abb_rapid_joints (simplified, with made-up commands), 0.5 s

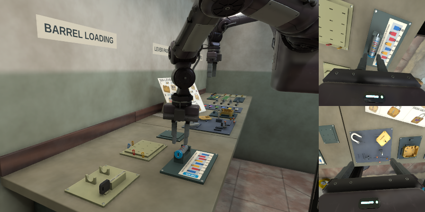R joints -18 132 24 117 -70 34 139, 417 -316 286, 0 0 -100, 0 -100 0, 110. L joints 104 56 -120 119 -70 -2 71, 396 239 85, 0 0 -100, -98 -19 0, 27. Torso joints 786. Base. Camera 185 856 325, 42 -89 -19, -90 -43 3
T_ROB_R: MoveAbsJ [-18.1,131.5,24.4,117.1,-70.2,34.5,139.0], v10, fine, tool0;
T_ROB_R: g_MoveTo 110.0;
T_ROB_L: MoveAbsJ [103.6,56.4,-120.4,119.0,-69.5,-2.5,71.0], v10, fine, tool0;
T_ROB_L: g_MoveTo 26.7;
Set_torso [786.5];
Set_base [0.0,0.0,0.0];

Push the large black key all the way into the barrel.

T_ROB_L: MoveAbsJ [104.2,58.0,-121.2,119.0,-69.5,-2.5,57.9], v20, fine, tool0;
